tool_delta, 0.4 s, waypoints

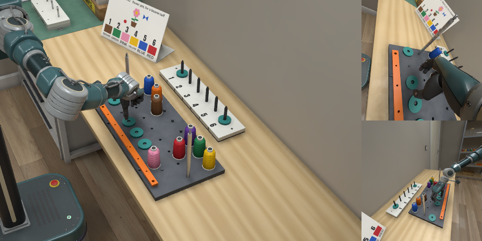R -164 1253 1459, -2 100 0, 11 0 99, 58, tips 15 10 124, 24 83 126, 6 83 125, -10 40 66, -22 39 60. Base. Camera 2140, 2 67 75, 100 -2 0

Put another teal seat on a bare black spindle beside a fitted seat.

R499500553500500500501t500500500i500500500m500500500r500500500l500500500 B500500500
